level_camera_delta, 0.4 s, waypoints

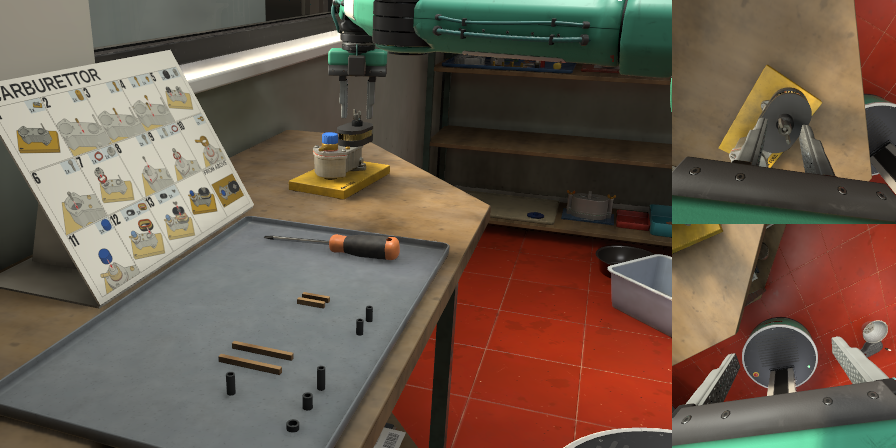R 337 145 1360, 0 100 0, 60 0 80, 110. L 44 274 1393, 0 100 0, 99 0 -10, 39. Base. Camera 404, 0 34 94, 100 -1 0

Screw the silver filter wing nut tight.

R500500500 L500499500500406500500
